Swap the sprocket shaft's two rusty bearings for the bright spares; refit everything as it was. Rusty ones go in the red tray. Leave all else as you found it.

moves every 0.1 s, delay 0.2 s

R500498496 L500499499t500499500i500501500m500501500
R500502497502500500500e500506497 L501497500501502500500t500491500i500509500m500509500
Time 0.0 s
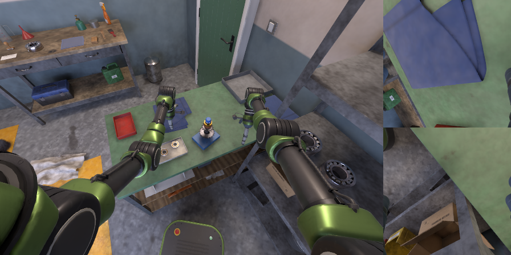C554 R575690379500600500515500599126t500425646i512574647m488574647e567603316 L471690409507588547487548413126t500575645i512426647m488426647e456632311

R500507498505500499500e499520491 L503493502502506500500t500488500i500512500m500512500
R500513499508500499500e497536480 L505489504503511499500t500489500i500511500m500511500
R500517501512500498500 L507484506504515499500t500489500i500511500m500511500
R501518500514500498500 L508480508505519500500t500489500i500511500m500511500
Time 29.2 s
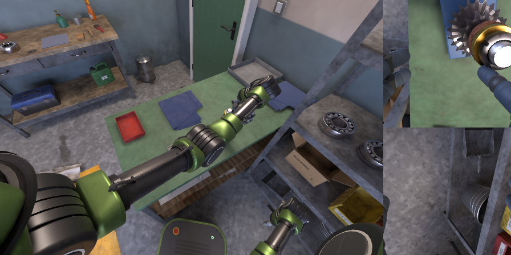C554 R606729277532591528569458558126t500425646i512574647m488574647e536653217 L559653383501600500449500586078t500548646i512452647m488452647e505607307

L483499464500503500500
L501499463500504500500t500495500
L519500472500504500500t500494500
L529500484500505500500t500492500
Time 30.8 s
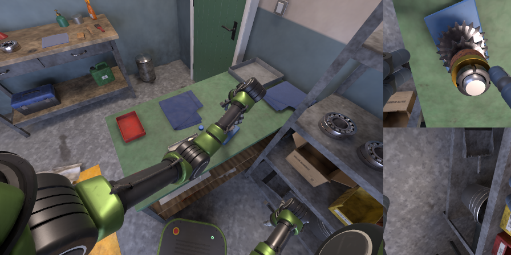C554 R608728277532591528569458558126t500425646i512574647m488574647e538653217 L550653376500600500466500594086t500555645i512452647m488452647e498624300

L533499496500506500500t500492501
L533500512500507499500t500497500
L517500526500506500500
L500500530500506500500t500503500
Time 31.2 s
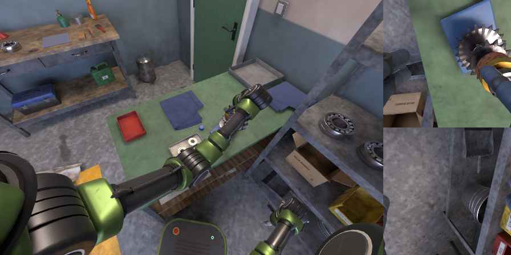C554 R608728278532591528569458558126t500425646i512574647m488574647e538653219 L557653372500600500471500596075t500544646i512452647m488452647e502621300

L481498526500505499500t500504500
L469498519500505499500t500506500
L471499510t500506500
Lt500503500
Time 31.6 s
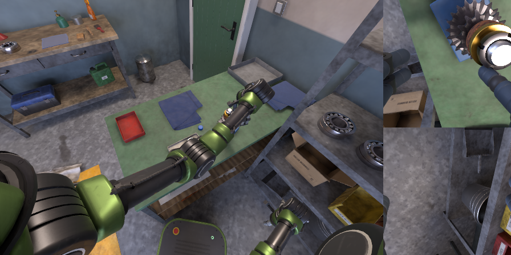C554 R607729278532591528569458558126t500425646i512574647m488574647e536653217 L558653380500600500478500597076t500545646i512452647m488452647e500617304

Lt500499500
hold
Lt500497500
hold
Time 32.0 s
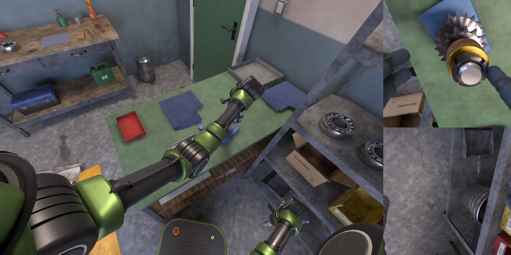C554 R608728278532591528569458558126t500425646i512574647m488574647e538653218 L552653382500600500479500598083t500552645i512452647m488452647e498619304

L494499494t500496500
L484499485t500495500
L481499475500501500500
L487499466t500493500
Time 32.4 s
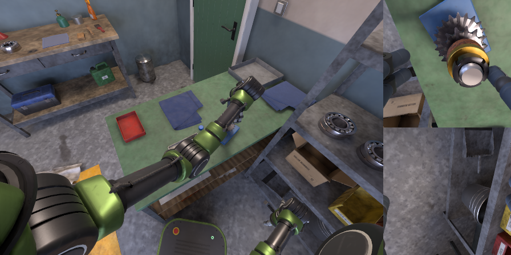C554 R607729278532591528569458558126t500425646i512574647m488574647e537653217 L551653381500600500479500598084t500554645i512452647m488452647e497621303

L502499464500502500500t500491500
L519499470t500490500
L531499484t500491501
L534499502500502500500
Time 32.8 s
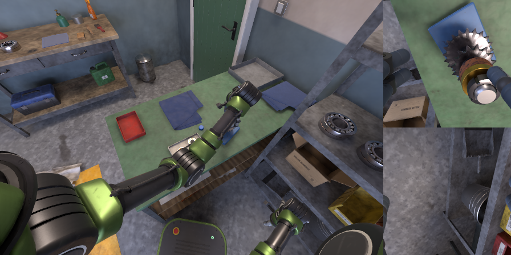C554 R608728278532591528569458558126t500425646i512574647m488574647e538653217 L549653372500600500479500598081t500550645i512452647m488452647e496628297

L526499518500502500500t500501501
L511499528500502500500t500504500
L494498530t500506500
L477499526500501500500t500508500
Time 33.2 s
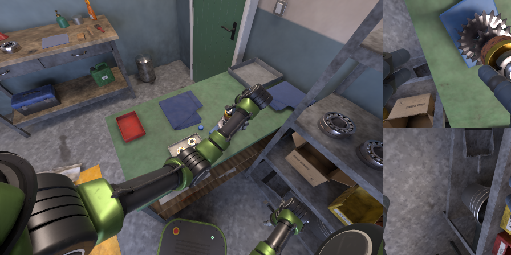C554 R607729278532591528569458558126t500425646i512574647m488574647e537653218 L558654373500600500481500598074t500544646i512452647m488452647e500620300

L465499514t500509500
L458500498500500500500t500509499
L463500480500499500500
L480499467t500496500
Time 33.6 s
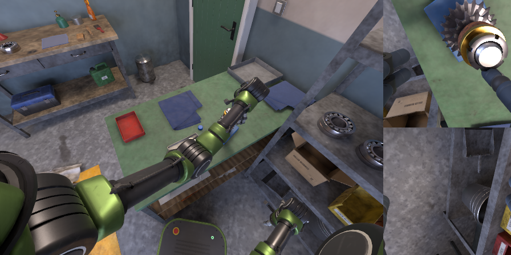C554 R606729278532591528569458558126t500425646i512574647m488574647e535653217 L552653381500600500484500599085t500555645i512452647m488452647e495621303

L500498465500500500500t500494500
L519499470t500493500
L530500484500502500500t500493501
L536500500t500495501
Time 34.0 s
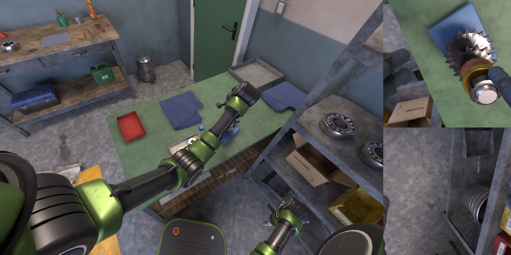C554 R608728278532591528569457558126t500425646i512574647m488574647e538653218 L548653372500600500483500599083t500552645i512452647m488452647e495628297

L528499517500503500500
L514499529
L495499531500502500500t500504500
L478499527t500506500
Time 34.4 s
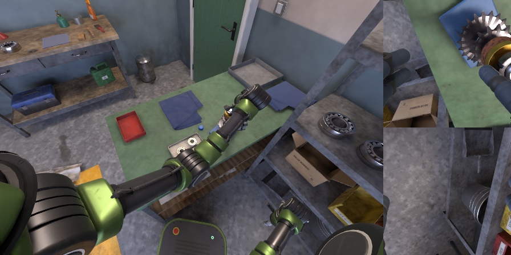C554 R607729278532591528569458558126t500425646i512574647m488574647e537653218 L558653374500600500485500599074t500543646i512452647m488452647e499621300

L466499515t500508500
L458500500500500500500t500508499
L463500482
L479499468
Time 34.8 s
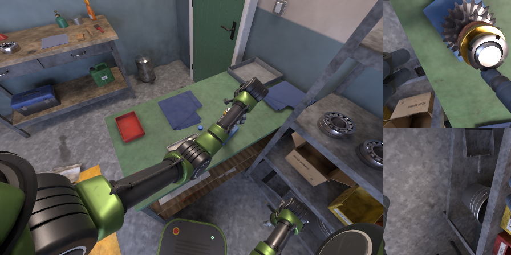C554 R606729278532591528569458558126t500425646i512574647m488574647e535653217 L552653381500600500488500599085t500554645i512452647m488452647e494622302

L499498464500500500500t500494501
L517499469500501501500t500493501
L529500482t500492501
L536500498t500494501
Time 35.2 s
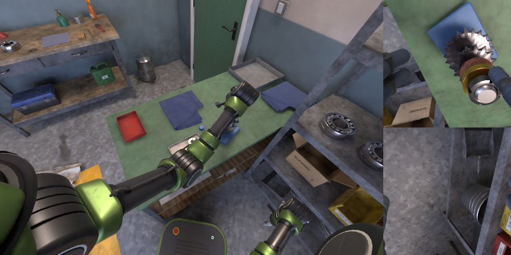C554 R608728278532591528569457558126t500425646i512574647m488574647e538653218 L548653373500600500488500599085t500554645i512452647m488452647e494629297

L528500516500502500500
L514499528500502500500t500501500
L496499531500502499500t500503500
L479499527
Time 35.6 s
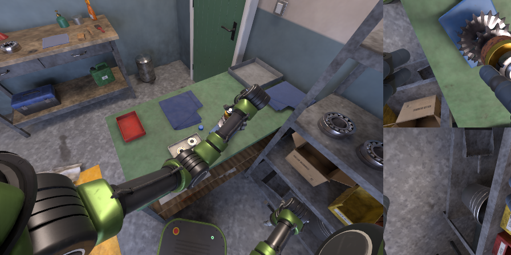C554 R607729278532591528569458558126t500425646i512574647m488574647e537653218 L557653374499600500489500599075t500544646i512452647m488452647e498622300

L467499515t500505499
L460499499500500500500t500502499
L463499485
L469499479500501500500t500494500
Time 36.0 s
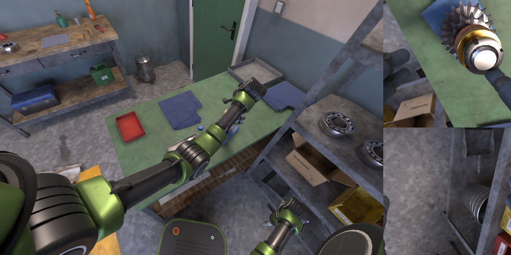C554 R607729277532591528569458559126t500425646i512574647m488574647e536653217 L550653380500600500491500600085t500554645i512452647m488452647e495623302

L481499488t500494501
L494500507t500497501
L509499525
L521497535t500501500
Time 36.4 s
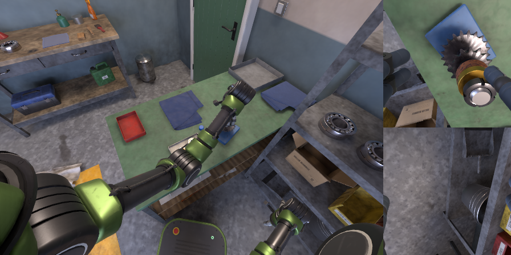C554 R608728278532591528569458558126t500425646i512574647m488574647e538653218 L544653377500600500492500600079t500549645i512452647m488452647e491628300

L522496531500501500500
L515496518
hold
hold
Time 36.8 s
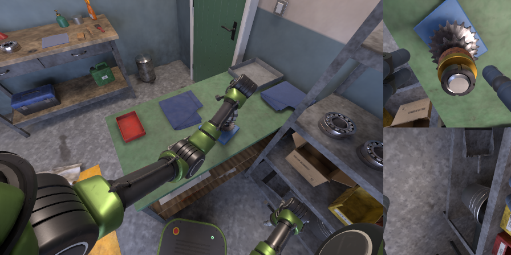C554 R607729278532591528569458558126t500425646i512574647m488574647e537653217 L550652387500600499493501600080t500549646i512452647m488452647e496618306

hold
hold
hold
hold
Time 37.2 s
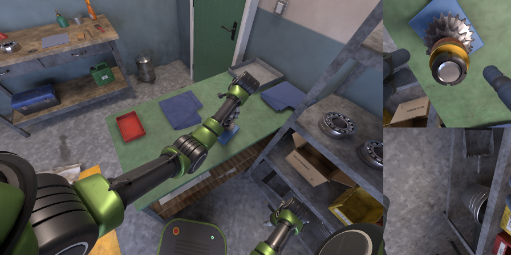C554 R607729278532591528569458558126t500425646i512574647m488574647e537653218 L550652388500600500493500600080t500549646i512452647m488452647e496618307

L499500500
hold
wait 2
Lt500492500i500508500m500508500
Lt500488500i500512500m500512500
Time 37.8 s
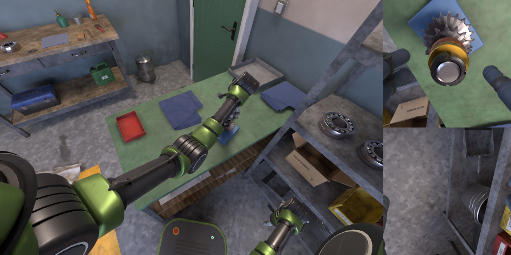C554 R607729278532591528569458558126t500425646i512574647m488574647e537653218 L550652388500600500493500600080t500549646i512452647m488452647e496617307

Lt500488500i500512500m500512500
Lt500488500i500512500m500512500
Lt500488500i500512500m500512500
Lt500488500i500512500m500512500
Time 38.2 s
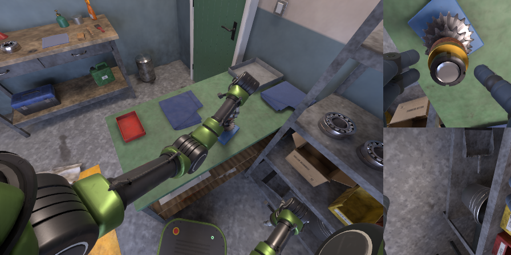C554 R607729278532591528569458558126t500425646i512574647m488574647e537653218 L550652388500600500493500600053t500536646i512465647m488465647e496617307

Lt500497499i500502499m500502499
Lt500491497i500507498m500507498
Lt500483494i500512496m500511496
Lt500477491i500516495m500516495
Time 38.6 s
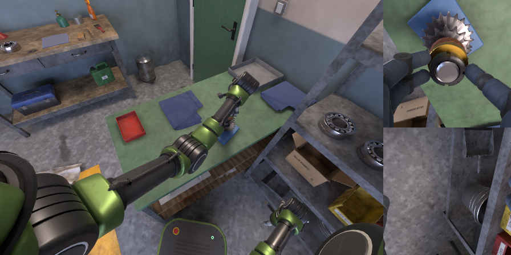C554 R607729278532591528569458558126t500425646i512574647m488574647e537653217 L550653388500600500493500600034t500526645i512476646m488475646e496617307

Lt500479492i500513496
Lt500478493i500515496m500516496
L499498498500496500500t500479493
L499498498500488500500
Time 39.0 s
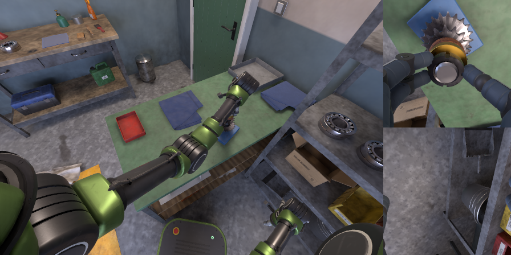C554 R607729278532591528569458558126t500425646i512574647m488574647e537653217 L550653388500600500493500600031t500525644i512477645m488476645e496617307

L499498498500481500500m500516495
L499498498500477500500
L499498498500476500500
L499498498500475500500
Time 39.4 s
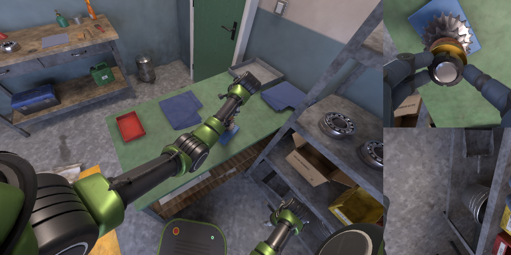C554 R607729278532591528569458558126t500425646i512574647m488574647e537653217 L550652388500600500477500597030t500525644i512478646m488476646e498615308

L499497498500475500500
L499496498500475500500
L499495498500480500500
L499496498501487500500
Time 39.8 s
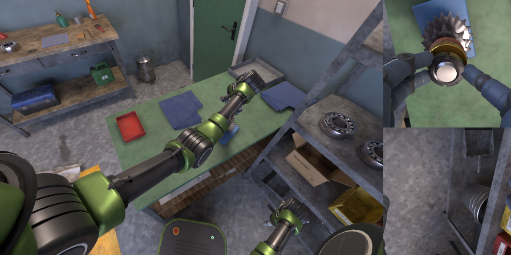C554 R607729278532591528569458558126t500425646i512574647m488574647e537653217 L550652388500600500448500585030t500525644i512477646m488476646e501609310

hold
hold
hold
hold
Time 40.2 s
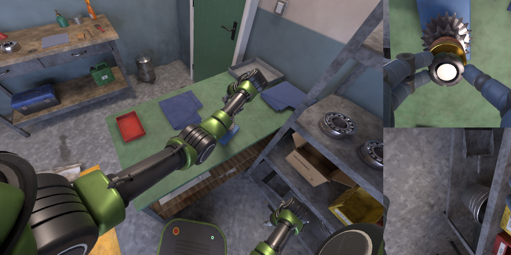C554 R607729278532591528569458558126t500425646i512574647m488574647e537653217 L550651388500600501441499581030t500525644i512478646m488476646e502607310

L499488499
L496479498
L482474497
L464479495499501500500t500482494i500513495m500515495
L448495494t500486496i500510497m500512497
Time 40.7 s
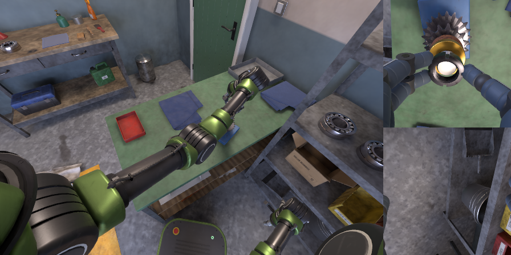C554 R607729278532591528569458558126t500425646i512574647m488574647e537653217 L549647388500600501441499581030t500524644i512477646m488476646e502607310

L438510494500502500500t500484495i500512496m500513496
L434523493500502500500t500482494i500514496m500515495
L433528493t500479493i500515495m500517494
L433529492500502500500
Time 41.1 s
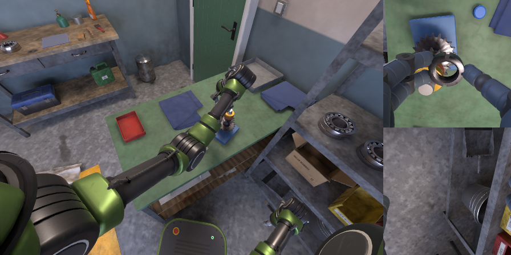C554 R607729278532591528569458558126t500425646i512574647m488574647e537653217 L529649386500600500443500582031t500524644i512477646m488476646e491621307

L433529492
L433529492500502500500t500480493
L433529493
L434530493500502501500
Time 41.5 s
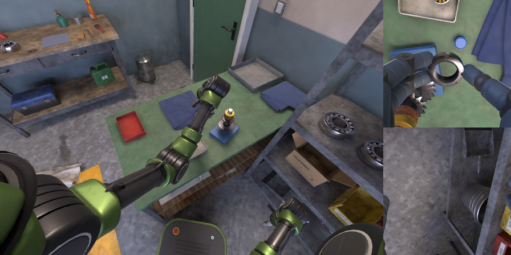C554 R607729278532591528569458558126t500425646i512574647m488574647e537653218 L507659384500600500444500583030t500524644i512477646m488476646e478635301

L434530493
L435531493500502501500
L435532492t500486496i500511497m500513496
L439537493500502500500t500487496i500510497m500512496
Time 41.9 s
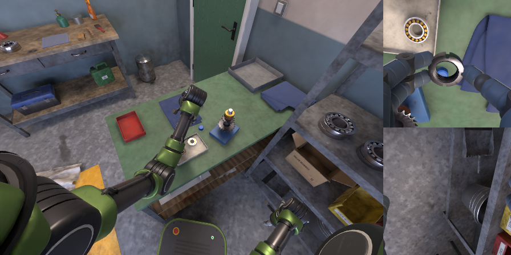C554 R607729278532591528569458558126t500425646i512574647m488574647e537653218 L488668382500600500446500584030t500524644i512477646m488476646e466643294

L445543493
L458552495
L471557496
L484554497t500485495i500511496m500513496
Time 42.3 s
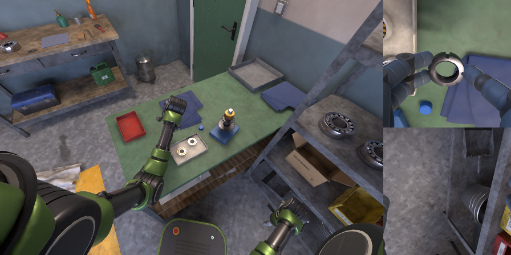C554 R608728278532591528569458558126t500425646i512574647m488574647e538653218 L469684380500600500447500585031t500525644i512477646m488476646e457649286

L493545498t500483495i500513496m500515496
L497532498t500481493i500515495m500517495
L499521499t500480493i500516495
L500511499t500485496i500511497m500513496
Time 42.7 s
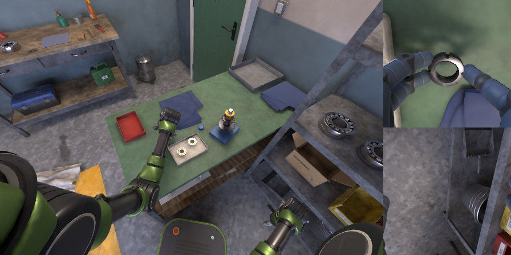C554 R608729278532591528569458558126t500425646i512574647m488574647e538653218 L466697380500600500447500585031t500524644i512477646m488476646e455650282

Lt500487496i500510497m500512496
hold
Lt500485495i500511496m500513496
Lt500486496i500510497m500512497
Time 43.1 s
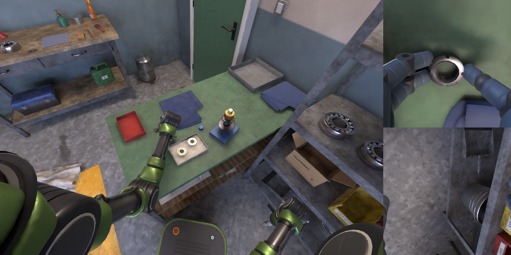C554 R608728278532591528569458558126t500425646i512574647m488574647e538653218 L466700380500600500447500585031t500525645i512477646m488476646e455650282

hold
Lt500493499i500505499m500506499
L500499499t500500499i500501500m500501500
Lt500501500i500499500m500499500
L499498499t500502500i500497500m500497500
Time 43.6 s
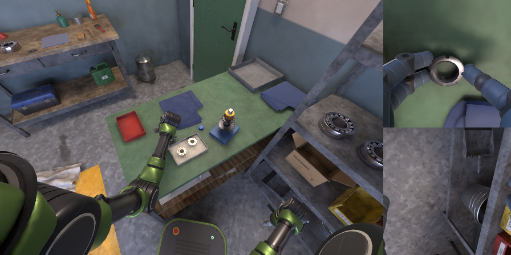C554 R608729278532591528569458558126t500425646i512574647m488574647e538653218 L466700380500600500447500585032t500526645i512477646m488475646e455650282

L499493499t500503500i500496500m500496500
L500483499t500508500i500491500m500491500
L503468499t500512500i500487500m500488500
L508453500
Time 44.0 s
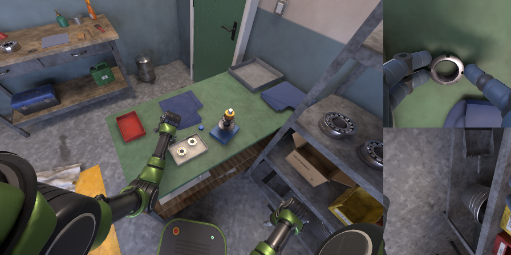C554 R608729278532591528569458558126t500425646i512574647m488574647e538653218 L466698380500600500447500585042t500530645i512472646m488471646e455650281

L517443501500501500500
L527440502t500503501i500497501
L539444503
L549452504500501500500
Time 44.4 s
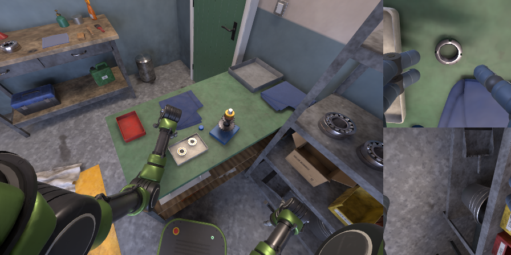C554 R608728278532591528569458558126t500425646i512574647m488574647e538653218 L469684380500600500448500585060t500539645i512462646m488462646e457649285

L557459505m500499501
L562464505499501500500
L564467505499501500500
L564468505500502500500
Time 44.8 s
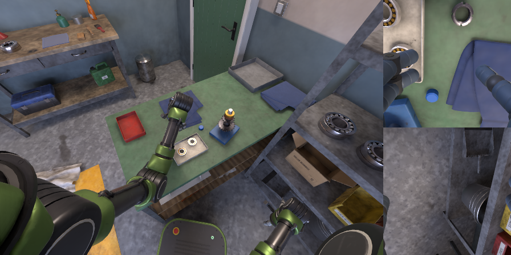C554 R608729278532591528569458558126t500425646i512574647m488574647e538653218 L485669382500600501449499586063t500541646i512461647m488461646e465644293

L565469505
L564469505
L565469505500501499500
L564469505
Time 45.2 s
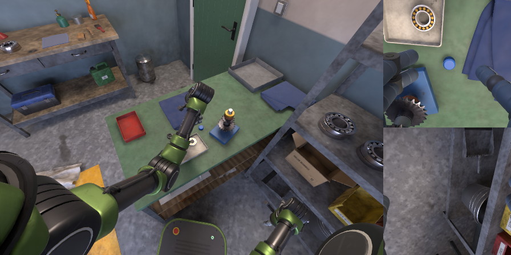C554 R607729278532591528569458558126t500425646i512574647m488574647e537653218 L509658384499600500450499587063t500541646i512461647m488460647e477635301

L564469505500502499500
L564469505
L563471505
L562474505500501500500
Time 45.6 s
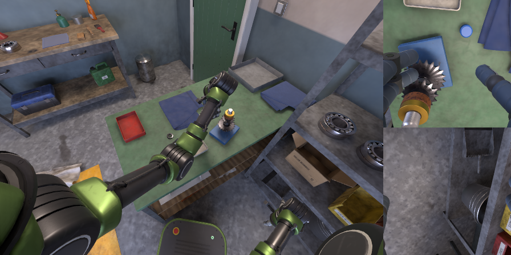C554 R607729278532591528569458558126t500425646i512574647m488574647e537653218 L530648386500600500451500587063t500541646i512461647m488460647e490623307

L552485504
L535500502
L517509500500501499500
L505509499
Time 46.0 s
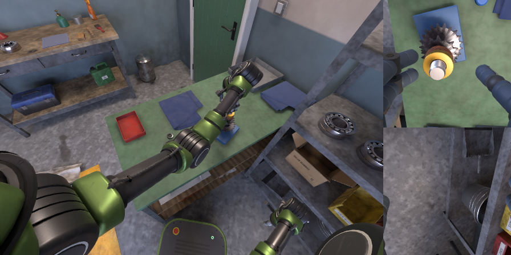C554 R607729278532591528569458558126t500425646i512574647m488574647e537653218 L548642388499600500452500588063t500541646i512461647m488460647e501608311

hold
hold
hold
hold
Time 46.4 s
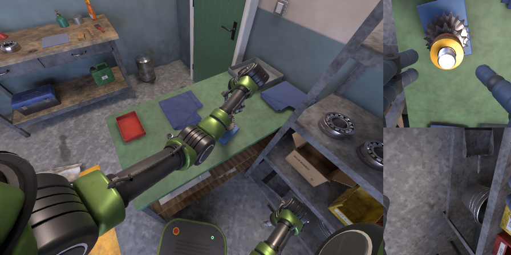C554 R607729278532591528569458558126t500425646i512574647m488574647e537653217 L550645388500600500453500588063t500541646i512461647m488460647e502608310

hold
L499508499
L500516499
L500525499
L500528499
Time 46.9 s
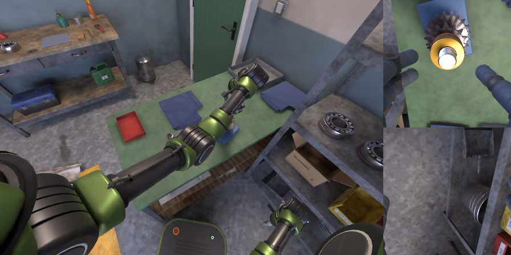C554 R607729278532591528569458558126t500425646i512574647m488574647e537653218 L550647388500600500453500588063t500541646i512461647m488460647e501609310

L499526499
L498520498
L498512498
hold
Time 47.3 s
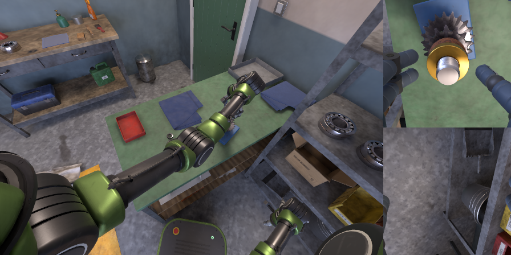C554 R607729278532591528569458558126t500425646i512574647m488574647e537653218 L551656388500600499453500588063t500541646i512461647m488460647e501610309

L499501499
hold
hold
hold
hold
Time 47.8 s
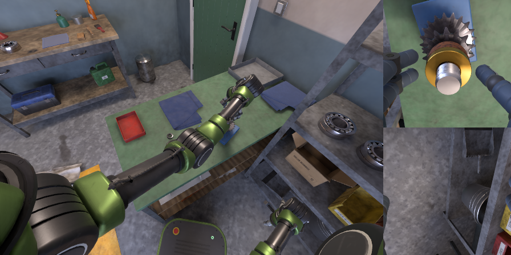C554 R607729278532591528569458558126t500425646i512574647m488574647e537653218 L551657388500600500453500588063t500541646i512461647m488460647e501611309

hold
L498498499
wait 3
Lt500496500i500504500m500504500
Lt500488500i500512500m500512500
Lt500488500i500512500m500512500
Lt500497499i500503499m500503499
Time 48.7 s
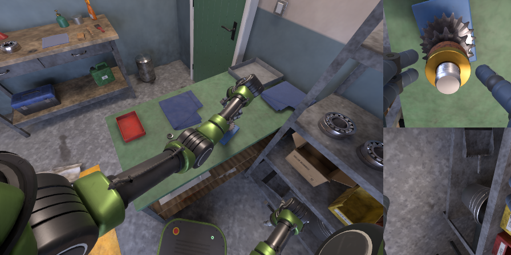C554 R607729278532591528569458558126t500425646i512574647m488574647e537653218 L550657388500600500453500588055t500536646i512465647m488464647e501611309

Lt500492497i500506498m500505498
Lt500484495i500511497m500511497
L499497498t500479493i500514496m500515496
L499488498
